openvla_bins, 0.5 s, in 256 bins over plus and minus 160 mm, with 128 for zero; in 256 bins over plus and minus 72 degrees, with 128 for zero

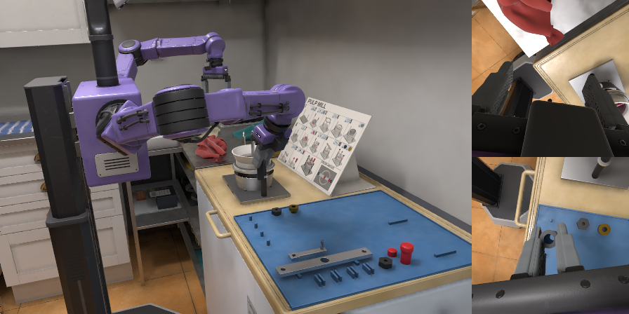R 69 10 1086, -25 71 66, 81 -22 55, 19. L -80 -256 1628, 4 95 32, 89 11 -44, 94. Base. Camera 567, -5 -95 -32

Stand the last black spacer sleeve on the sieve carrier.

119 69 204 129 138 132 0 128 128 128 128 128 128 255 128 128 128
